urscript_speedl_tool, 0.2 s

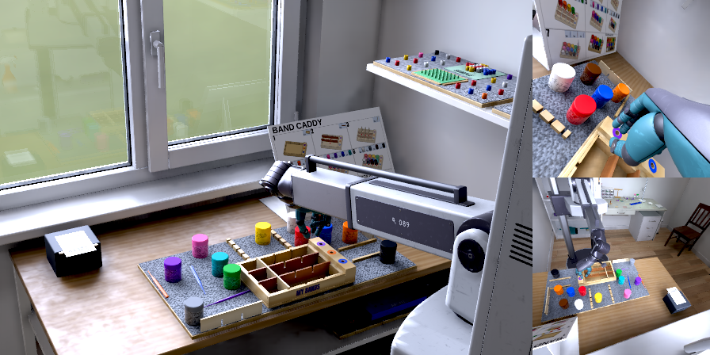R 143 903 1642, 5 100 4, 80 -7 60, 13, tips 15 34 122, 24 61 123, 7 61 123, -8 31 78, -18 33 70. Base. Camera 1000, 1 41 91, 100 -3 0

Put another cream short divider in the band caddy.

speedl(in_tool([0.067, 0.274, 0.022, 0.10, 0.00, 0.16]), a=5)
rq_move(219)
set_thumb([0.000, 0.000, 0.000])
set_index([0.000, 0.000, 0.000])
set_middle([0.000, 0.000, 0.000])
set_ring([0.000, 0.000, 0.000])
set_little([0.000, 0.000, 0.000])
set_base([0.000, 0.000, 0.00])
